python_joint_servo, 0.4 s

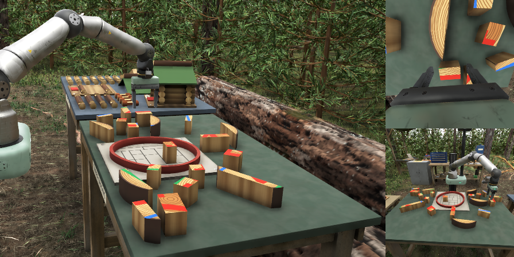R joints -47 58 -27 61 25 67 112, 601 372 102, 0 -1 -100, -100 2 0, 83. Torso joints 531. Base. Camera 170 -1289 497, 35 89 -28, 93 -36 4
arm.servo_j([-0.819, 1.007, -0.480, 1.062, 0.431, 1.164, 1.954])
arm.gripper.move(0.083)
torso.move(0.531)
base.move(0.000, 0.000, 0.000)

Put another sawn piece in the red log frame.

arm.servo_j([-0.824, 1.075, -0.472, 0.930, 0.441, 1.216, 2.020])
